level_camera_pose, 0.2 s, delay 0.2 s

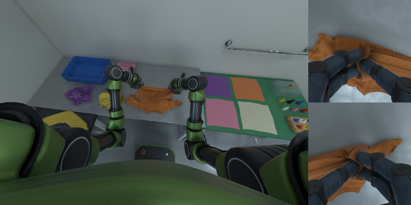R 137 608 410, 0 95 31, 92 12 -36, 0, tips 0 -9 146, 12 4 147, -12 4 147. L -112 608 450, 10 95 29, 99 -12 6, 0, tips 0 8 145, 12 -5 147, -12 -5 147. Base. Head 5 62. Camera 784, 0 89 46, 100 0 0
R534652353500595531592512464000t500500500i500500500m500500500 L472652363510595529599488506000t500500500i500500500m500500500 B500500500 E500500

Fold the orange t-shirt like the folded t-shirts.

R534652351500595531592512464000t500516492i500488495m500486493 L472651361510595530599488506000t500484492i500513494m500513494 B499500500
